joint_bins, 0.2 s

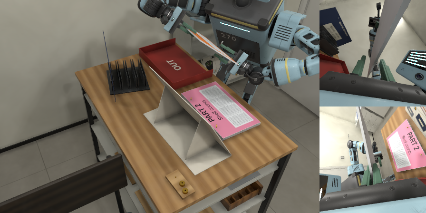R joints 143 30 -91 70 -20 78 -2, 539 -43 361, -28 83 -48, 56 -26 -79, 5. L joints -42 129 53 125 72 48 -110, 439 51 254, 13 -92 37, -57 24 79, 40. Torso joints 334. Base. Camera 1614 571 1020, -60 -45 -66, -60 80 0

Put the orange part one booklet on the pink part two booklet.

128 128 128 128 128 128 128 0 128 128 128 128 128 128 128 3 128 128 128 128
